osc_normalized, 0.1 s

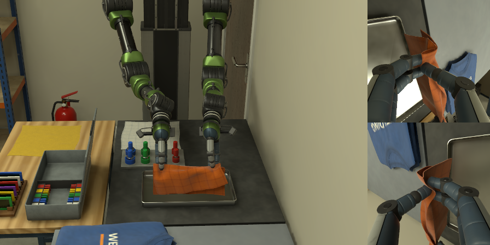R 894 -39 971, 59 0 -81, -81 0 -59, 0, tips 0 -4 140, 12 7 145, -12 8 145. L 894 133 974, 59 0 -81, 78 -27 57, 0, tips 0 -3 139, 12 -14 145, -12 -13 146. Base. Camera 2284 -63 1868, -88 6 -46, 6 100 2

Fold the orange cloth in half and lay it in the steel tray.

[0.037, 0.006, -0.057, 0.003, -0.013, 0.000, 1.00, 0.000, 0.000, 0.000, 0.000, 0.000, 0.000, 0.000, 0.000, 0.000, 0.048, 0.000, -0.055, 0.001, -0.012, 0.000, 1.00, 0.000, 0.000, 0.000, 0.000, 0.000, 0.000, 0.000, 0.000, 0.000, 0.000, 0.000, 0.000]
